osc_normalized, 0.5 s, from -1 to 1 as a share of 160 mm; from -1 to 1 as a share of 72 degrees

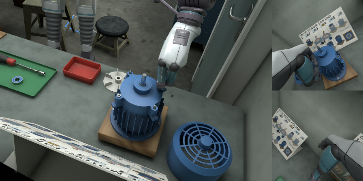R 682 -70 364, 0 0 -100, 100 0 0, 119, tips 21 -14 152, 30 130 154, 6 130 155. L 655 441 178, 4 -2 -100, -98 22 -4, 0, tips 23 -45 133, 27 -70 136, 9 -55 79. Base. Camera 1102 329 621, -68 6 -73, -4 99 12

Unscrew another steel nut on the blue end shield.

[0.000, 0.000, 0.000, 0.000, 0.000, 0.000, -1.00, 0.000, 0.000, 0.000, 0.000, 0.000, 0.000, 0.000, 0.000, 0.000, -0.005, -0.004, 0.007, -0.005, 0.042, 0.568, 0.99, 0.000, 0.000, 0.000, 0.000, 0.000, 0.000, 0.000, 0.000, 0.000, 0.000, 0.000, 0.000]
